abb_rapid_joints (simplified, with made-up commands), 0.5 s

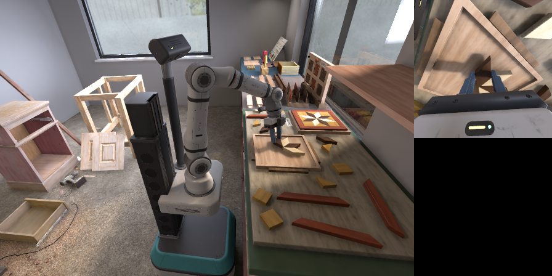R joints -29 1 116 -16 60 81, 443 149 68, 17 -18 -97, 70 72 -1, 37. Torso joints 248. Base. Camera 247 -730 630, -15 83 -54, 99 14 -5
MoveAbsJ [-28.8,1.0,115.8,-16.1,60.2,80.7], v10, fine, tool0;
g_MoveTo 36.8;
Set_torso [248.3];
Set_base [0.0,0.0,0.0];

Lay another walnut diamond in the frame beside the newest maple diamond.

MoveAbsJ [-28.8,1.2,115.7,-16.1,60.1,80.7], v10, fine, tool0;
g_MoveTo 51.8;
